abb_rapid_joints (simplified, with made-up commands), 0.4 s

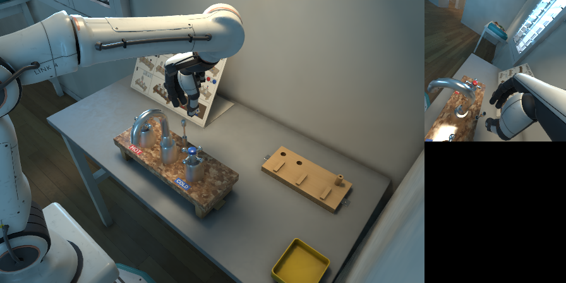R joints 17 9 92 7 100 -130, 554 -8 246, 0 0 -100, 24 97 0, 36, tips 21 38 177, 34 95 178, 9 95 178, -14 57 90, -31 56 81. Torso joints 392. Base. Camera 86 -519 777, 54 47 -70, 66 -76 -1
MoveAbsJ [16.6,8.8,92.0,6.6,99.9,-129.6], v10, fine, tool0;
g_MoveTo 35.8;
Set_thumb [20.8,38.0,176.5];
Set_index [34.1,95.0,177.8];
Set_middle [8.9,95.3,177.8];
Set_ring [-13.9,57.1,90.1];
Set_little [-31.0,56.3,81.2];
Set_torso [392.2];
Set_base [0.0,0.0,0.0];

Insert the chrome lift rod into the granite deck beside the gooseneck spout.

MoveAbsJ [21.4,12.7,78.5,3.1,107.2,-123.4], v300, fine, tool0;
g_MoveTo 50.2;
Set_thumb [20.8,30.8,176.4];
Set_index [34.0,102.1,177.8];
Set_middle [8.9,102.6,177.8];
Set_ring [-13.9,57.3,92.7];
Set_little [-30.3,55.6,84.6];
Set_base [-0.1,0.0,0.0];
